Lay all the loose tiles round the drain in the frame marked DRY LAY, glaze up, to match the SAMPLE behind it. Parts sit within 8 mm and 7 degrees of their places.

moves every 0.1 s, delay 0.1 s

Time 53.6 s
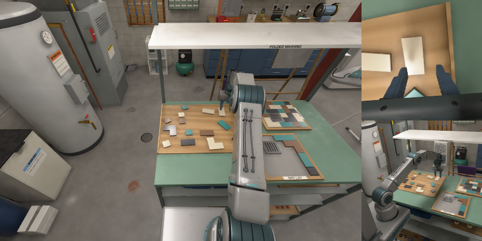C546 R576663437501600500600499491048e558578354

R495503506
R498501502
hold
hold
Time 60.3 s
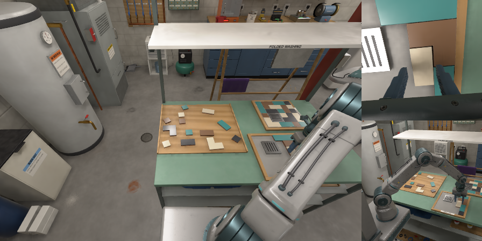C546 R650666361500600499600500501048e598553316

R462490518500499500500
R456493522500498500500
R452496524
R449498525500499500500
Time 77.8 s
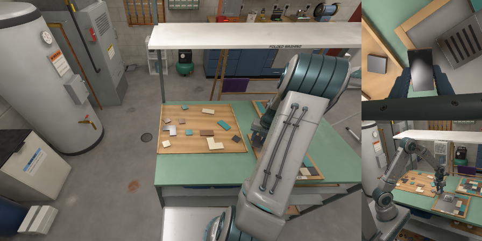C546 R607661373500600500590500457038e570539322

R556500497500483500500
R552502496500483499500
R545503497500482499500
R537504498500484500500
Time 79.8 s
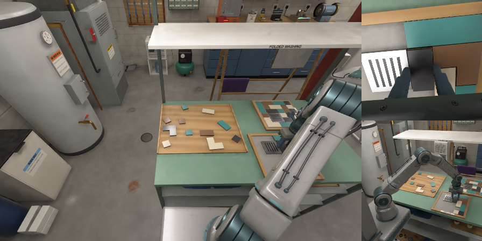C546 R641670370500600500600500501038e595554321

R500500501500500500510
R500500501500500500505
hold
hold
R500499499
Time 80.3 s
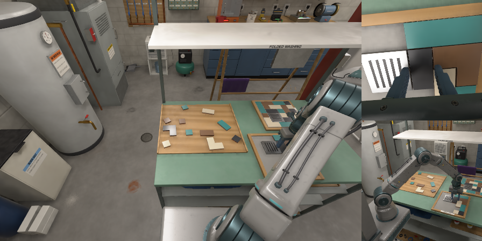C546 R641670370500600500600500501043e595555321

R500494499
R498488500500500500505
R492485505500499500500
R483485511500498500500
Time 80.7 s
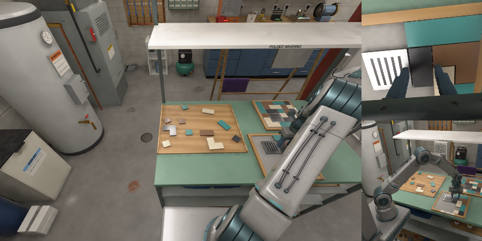C546 R641668370500600500600500501047e594553321

R473487517501497500500
R464489522501497500500
R457492526501497500500
R453496529501496500500
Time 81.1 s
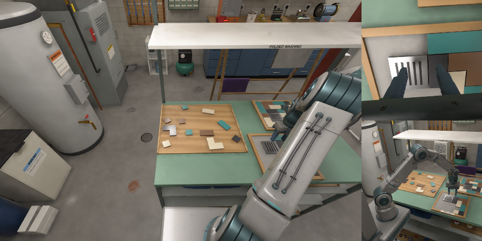C546 R631662377500600501600500505048e588549322

R452498530501496500500
R452499530501497500500
R451500530502497501500
R451500530502496501500
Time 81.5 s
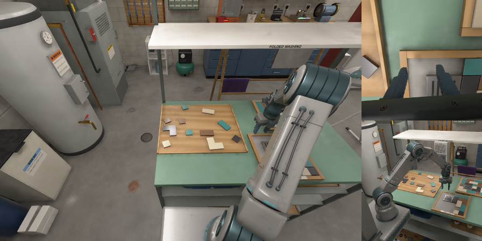C546 R611661389501600502600499510048e578547327

R452500529501496500500
R452500530501496500500
R451500530501497500500
R452500529502497501500
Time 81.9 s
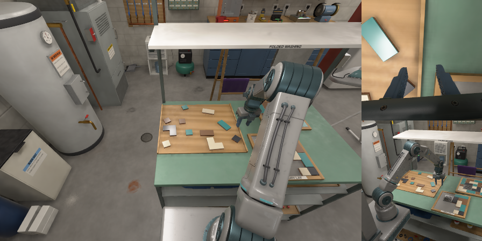C546 R591661402500600504599499516048e569549333

R451500530502496501500
R452499530501496500500
R451499530501496500500
R451500529502497500500
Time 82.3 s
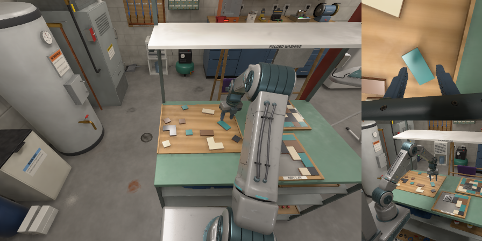C546 R570661415499600506598500521048e559553340

R452500529502497501500
R452500530501496501500
R452500530501496500500
R452500530502496500500
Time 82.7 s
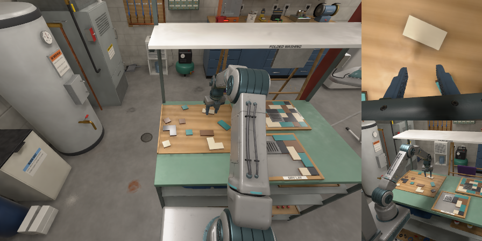C546 R550661428498600508597500526048e549560346

R452500529502497501500
R453501529501497501500
R456502528501496500500
R460503525502496500500
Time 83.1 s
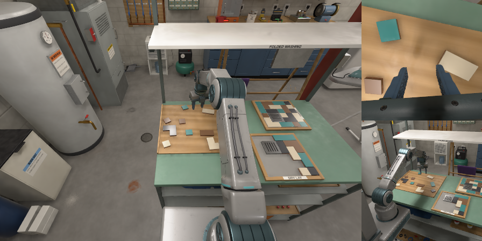C546 R530661440497600509595500530048e539572353

R468504519502497501500
R476504515501498501500
R484504510501498500500
R490504506
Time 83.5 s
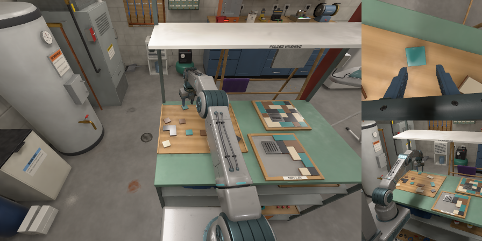C546 R516662449497599510594500535048e531586358

R496502503
hold
hold
hold
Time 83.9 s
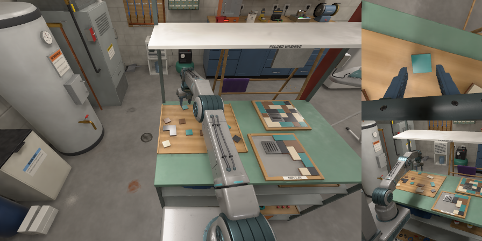C546 R513664451497599511593499536048e529591358

hold
hold
R500507500
R500515500
R501518500
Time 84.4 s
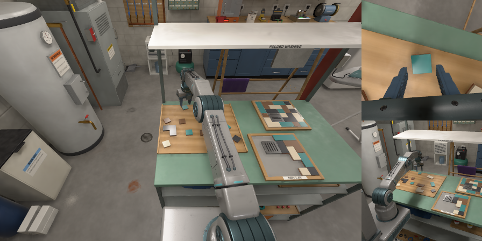C546 R513665451497599511593499536048e529591359

R501514500
R501509499
R500505500
hold
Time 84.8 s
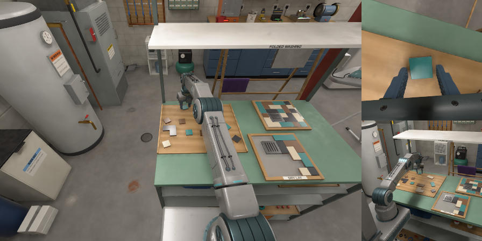C546 R513671451497599511593499536048e529594359

hold
hold
R500500500500500501460
R500500500500500501460
R500500500500500500460
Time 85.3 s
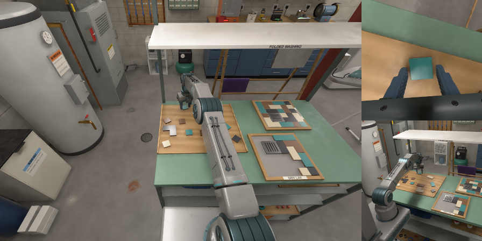C546 R513671451496599511593499536046e529594359

R500500500500500500490
R500496500500500500490
R500490500500500500490
R504485497
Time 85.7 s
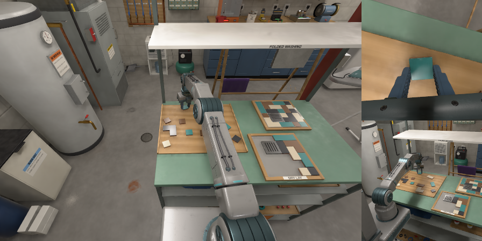C546 R513671451496599511593500536038e530594359

R511483492500501500500
R521484484500502500500
R529486478500503500500
R536489472500503500500
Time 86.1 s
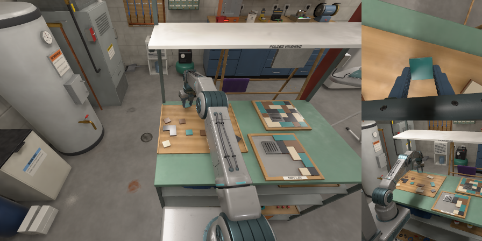C546 R518664447496599511594499535038e532583357

R542493469500503500500
R545496467499503500500
R545499466499503500500
R544500466500504500500
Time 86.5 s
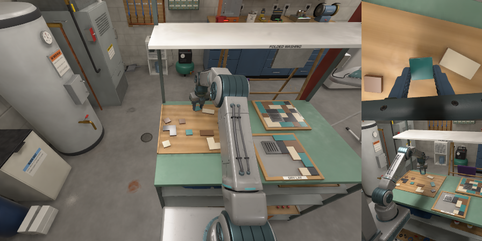C546 R534661435497599512595499530038e542564349

R544500466500504500500
R545499466499503500500
R545499467499503500500
R545500467500503500500
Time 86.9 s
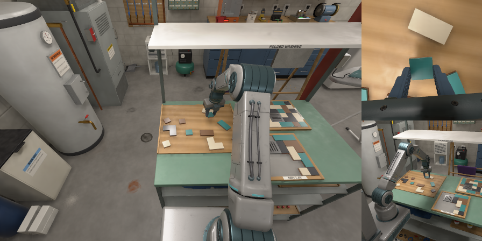C546 R553661420497599512597500525038e552553341

R545500466500503500500
R545500466499503500500
R545499467499504500500
R545500467500504500500
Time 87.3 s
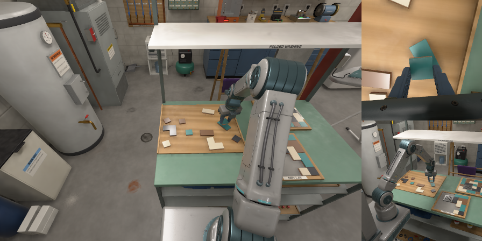C546 R572661406497599512598500521038e562546333

R545500466500503499500
R545500466500503499500
R545500467499504500500
R545500467499504500500
